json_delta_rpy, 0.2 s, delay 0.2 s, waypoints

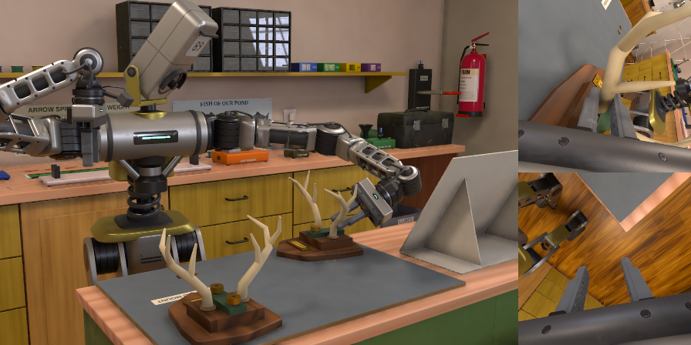R 289 -197 272, -1 -2 -100, 92 -39 0, 44. L 410 369 95, -15 -88 -44, -71 -21 67, 15. Base. Camera 1568 -395 456, -89 42 -17, 43 90 0

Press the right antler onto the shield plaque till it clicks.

{"right": {"position": {"x": 1.9, "y": 2.0, "z": 0.7}, "rotation": {"roll": -0.1, "pitch": 0.2, "yaw": 0.0}}, "left": {"position": {"x": 0.7, "y": 0.7, "z": -2.0}, "rotation": {"roll": 0.6, "pitch": -0.3, "yaw": 0.6}, "grip": 0.00}, "base": {"forward": 0.1, "left": 0.0, "turn_left": 0.0}}
